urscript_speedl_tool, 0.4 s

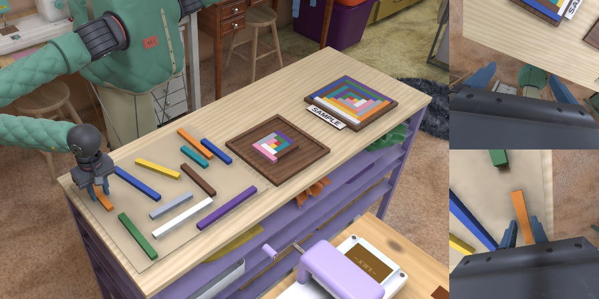R -364 953 855, 0 100 0, -76 0 -65, 30. L 293 691 1531, 0 100 0, -64 0 -77, 110. Camera 983, 0 67 74, 100 0 0

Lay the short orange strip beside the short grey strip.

speedl(in_tool([-0.002, -0.001, -0.011, 0.00, 0.00, 0.00]), a=5) # right
rq_move(220) # right
speedl(in_tool([0.000, 0.000, 0.000, 0.00, 0.00, 0.00]), a=5) # left
rq_move(0) # left
